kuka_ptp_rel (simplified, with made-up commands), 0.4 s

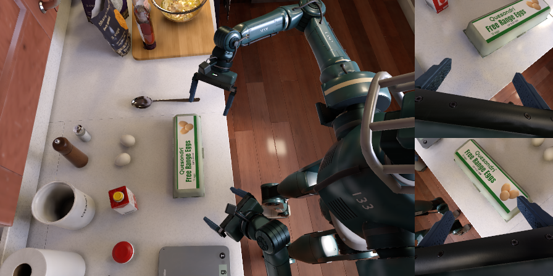R joints 79 86 -71 114 -66 66 -36, 423 -303 183, 29 54 -79, 87 -48 -1, 110. L joints 37 24 -45 132 -143 89 24, 407 7 125, 49 -51 -71, -72 -69 0, 108. Torso joints 444. Camera 460 164 954, -3 -41 -91, -100 7 0

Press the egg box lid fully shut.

END
